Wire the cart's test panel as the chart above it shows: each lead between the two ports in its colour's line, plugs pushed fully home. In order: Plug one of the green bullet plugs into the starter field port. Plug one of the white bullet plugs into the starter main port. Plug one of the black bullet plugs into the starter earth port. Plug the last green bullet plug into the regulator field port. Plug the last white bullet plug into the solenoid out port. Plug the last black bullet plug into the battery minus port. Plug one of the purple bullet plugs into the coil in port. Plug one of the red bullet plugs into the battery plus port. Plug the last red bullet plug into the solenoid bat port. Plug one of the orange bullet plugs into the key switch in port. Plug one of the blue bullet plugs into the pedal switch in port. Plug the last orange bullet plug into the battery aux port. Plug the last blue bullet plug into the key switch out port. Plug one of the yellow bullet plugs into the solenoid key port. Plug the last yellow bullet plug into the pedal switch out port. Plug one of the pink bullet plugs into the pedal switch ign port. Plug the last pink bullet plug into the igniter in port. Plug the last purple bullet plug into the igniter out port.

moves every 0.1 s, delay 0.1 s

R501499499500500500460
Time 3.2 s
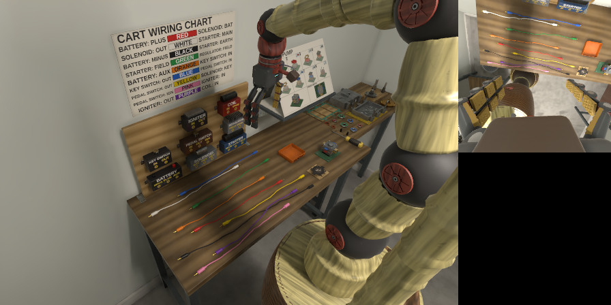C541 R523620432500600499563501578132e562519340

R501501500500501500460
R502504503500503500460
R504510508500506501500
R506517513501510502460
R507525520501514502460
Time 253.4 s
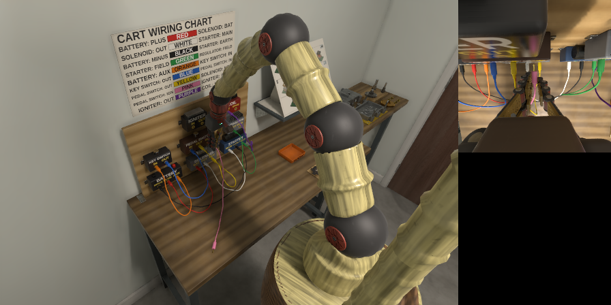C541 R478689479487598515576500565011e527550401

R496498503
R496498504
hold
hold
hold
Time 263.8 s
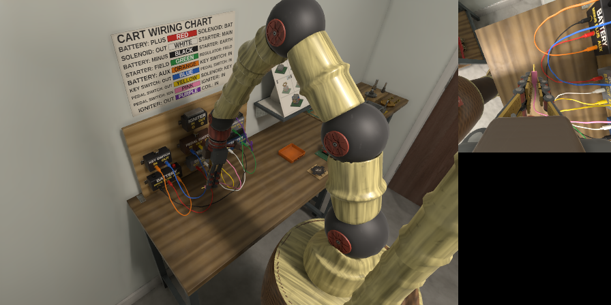C541 R477685428482598491472504596011e530536380

R497464530501528500500
R498465530501528500500
R498465530501528500500
R498464530501528500500
R497464530502528500500
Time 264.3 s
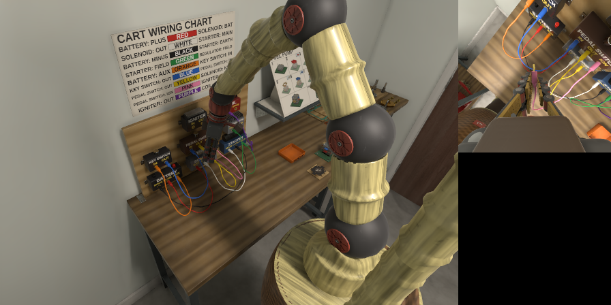C541 R475668443480598501519503598011e535531376

R497465530502528499500
R495473529501528499500
R492483528501527500500
R489498524501523500500
R488508518501518500500
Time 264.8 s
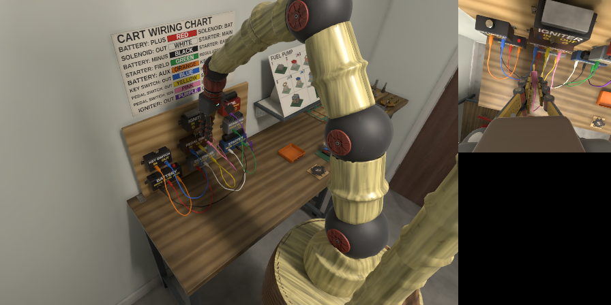C541 R471655460485598512568501574011e533532378

R489510513501512500500
R491506510501508500500
R494502508
R496501506
R498500503
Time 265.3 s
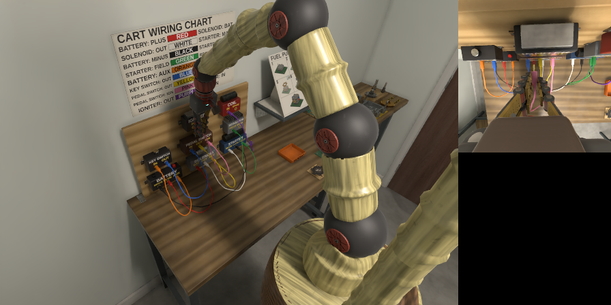C541 R466660466488598514577500564011e528536383

hold
hold
hold
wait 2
R500498498
hold
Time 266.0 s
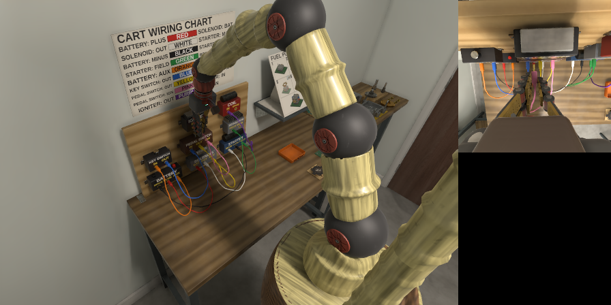C541 R466660467487598515577500564011e528536384

hold
hold
R500498500501501500500
R499499501501502500500
R497499502
R497499503
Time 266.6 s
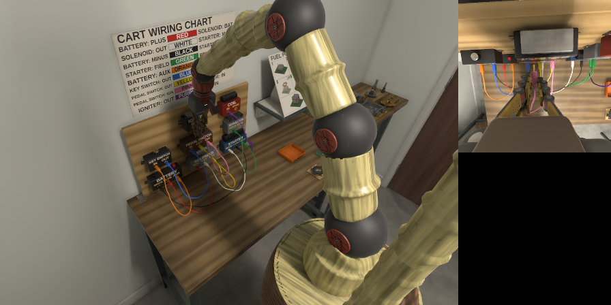C541 R465660468488598516578500563011e527537384

R497498503
R497498503
R497498504
R497498504
R497497504501500501500
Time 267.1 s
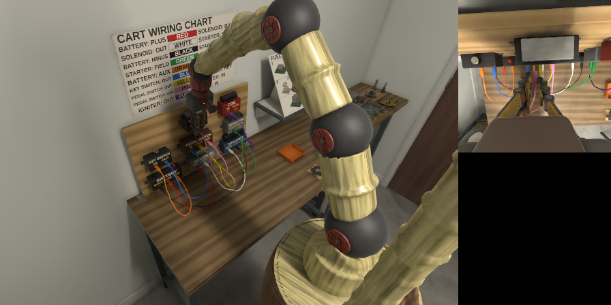C541 R463660470488598515578500563011e526539386

hold
hold
hold
R497498504
R494498508502500502500
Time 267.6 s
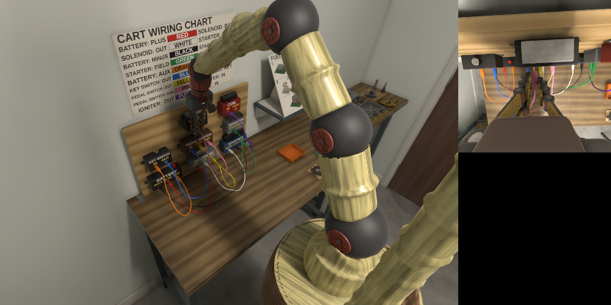C541 R463660470488598515578500563011e525539386

R493498509
R493498509503500502500
R492498511
R492497511503499502500
R492497510
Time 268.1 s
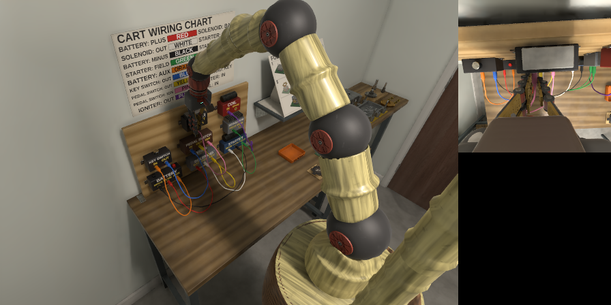C541 R461660472487598516577500563011e524541388

R493497509
R497498505502500502500
R500498500501500501500
R501498499
hold
